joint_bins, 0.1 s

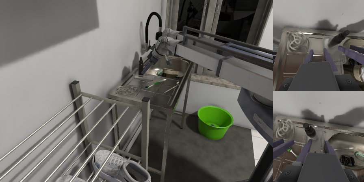R joints 70 130 114 26 -72 -45, 390 -813 868, 50 -15 -85, -46 -88 -11, 46. L joints -70 206 230 -18 -60 48, 438 -706 874, 42 -38 -82, -48 -86 15, 36. Torso joints 582. Camera 690 312 1387, -16 -83 -54, -98 20 -1

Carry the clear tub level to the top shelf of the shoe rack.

130 128 128 132 129 127 148 126 135 128 125 128 133 114 128
